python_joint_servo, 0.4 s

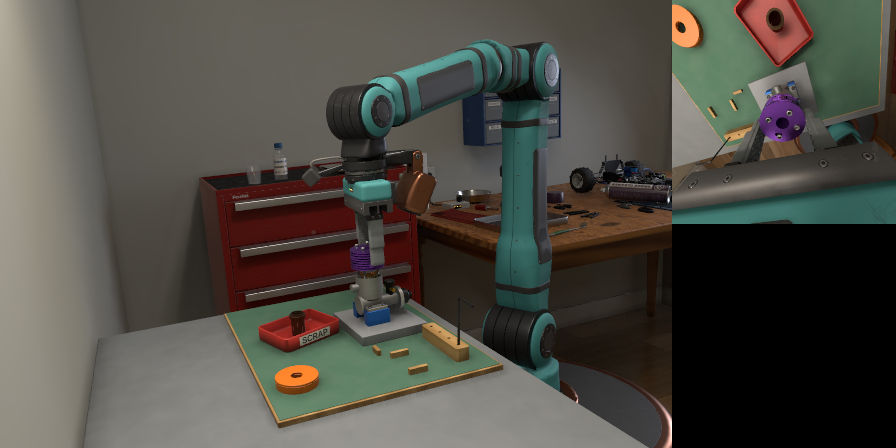R joints -28 -9 109 0 80 -149, 500 237 137, -1 0 -100, -5 -100 0, 53. Camera 803 1072 372, -28 -94 -20, -95 30 -8
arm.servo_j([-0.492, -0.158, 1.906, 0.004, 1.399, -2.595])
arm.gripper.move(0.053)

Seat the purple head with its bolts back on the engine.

arm.gripper.move(0.074)
